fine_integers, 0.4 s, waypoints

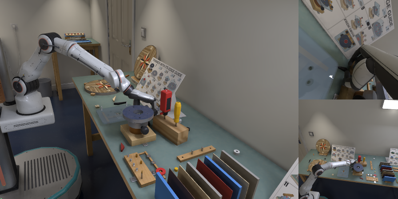R 634 -544 839, 4 -41 -91, 99 -7 8, 12, tips 24 42 154, 25 91 156, 9 61 104, -14 57 93, -30 56 84. Base. Camera 141 -1448 1434, 44 80 -41, 89 -46 4
63428,-54447,83886,20468,18731,-3603,1242,2442,4248,15427,2454,9103,15595,907,6136,10389,-1398,5733,9277,-2996,5567,8371,0,0,0

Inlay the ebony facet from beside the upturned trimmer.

63451,-54448,82960,20570,18744,-3464,1088,2442,4396,15332,2468,9024,15666,911,6166,10454,-1392,5768,9255,-2972,5550,8356,9,-13,0
